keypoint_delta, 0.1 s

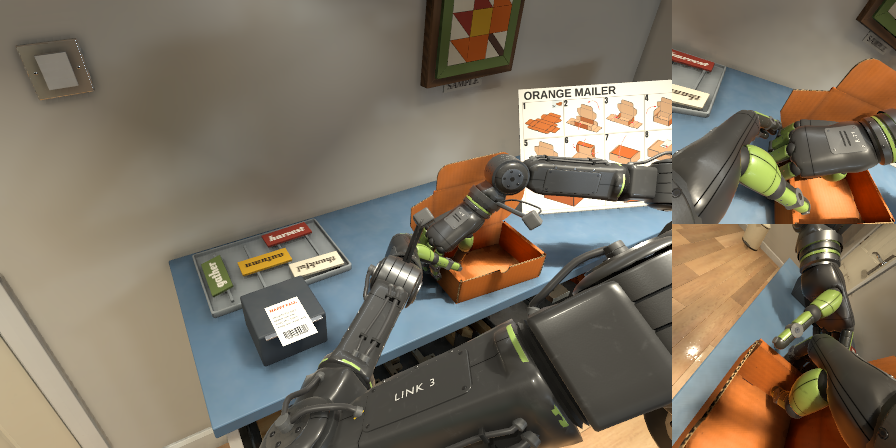R 193 589 660, -7 100 7, -92 -3 -39, 16, tips 16 32 123, 23 62 125, 4 62 124, -12 63 121, -27 66 109. L 168 542 658, 76 48 44, 55 -10 -83, 96, tips 15 12 123, 21 -106 124, 4 -106 125, -13 -107 122, -28 -104 102. Base. Camera 620, -2 58 82, 100 4 0

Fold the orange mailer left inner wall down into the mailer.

R502505501486500494514501505t501525490i498479492m500491496r500498499l500499500 L500500500t500500500i500500500m500500500r500500500l500499499 B500500500
